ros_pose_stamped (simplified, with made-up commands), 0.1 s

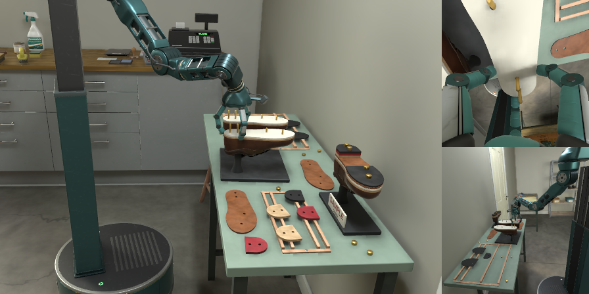R 403 -402 164, -1 0 -100, -85 -53 1, 74, tips 0 -45 152, 42 24 152, -37 21 152. Base. Camera -99 -1633 657, 32 87 -39, 94 -33 3
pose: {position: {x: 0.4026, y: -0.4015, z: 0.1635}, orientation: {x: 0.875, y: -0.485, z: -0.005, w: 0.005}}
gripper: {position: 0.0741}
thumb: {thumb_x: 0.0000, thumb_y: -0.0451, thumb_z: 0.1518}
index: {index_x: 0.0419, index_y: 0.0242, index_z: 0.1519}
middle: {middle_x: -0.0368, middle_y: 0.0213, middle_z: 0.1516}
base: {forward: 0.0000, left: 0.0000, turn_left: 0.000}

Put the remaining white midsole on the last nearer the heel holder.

pose: {position: {x: 0.4027, y: -0.4016, z: 0.1629}, orientation: {x: 0.875, y: -0.485, z: -0.005, w: 0.005}}
gripper: {position: 0.0792}
thumb: {thumb_x: 0.0000, thumb_y: -0.0486, thumb_z: 0.1518}
index: {index_x: 0.0441, index_y: 0.0254, index_z: 0.1520}
middle: {middle_x: -0.0394, middle_y: 0.0226, middle_z: 0.1516}
